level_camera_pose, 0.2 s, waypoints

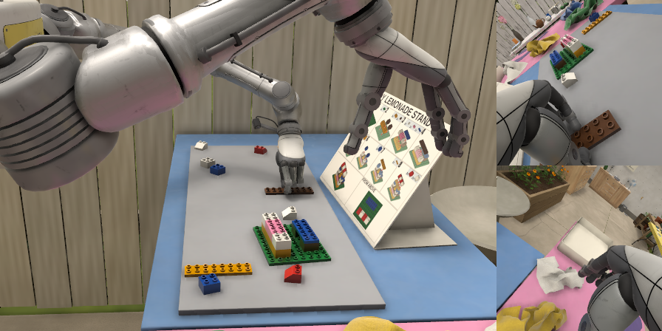R 192 187 617, 0 100 0, 100 0 8, 104, tips 9 -10 133, 25 112 135, 7 113 135, -11 113 131. L 111 521 1261, 1 100 -6, -10 6 99, 13, tips 16 -29 122, 18 -71 123, 7 -47 74, -11 -44 66. Base. Camera 538, 1 34 94, 100 -2 0
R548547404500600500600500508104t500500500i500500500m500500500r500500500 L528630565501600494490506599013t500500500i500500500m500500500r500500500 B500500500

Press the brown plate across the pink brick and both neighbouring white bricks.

L528630565501600494490506599000t500495499i501504499m500500499r500499499
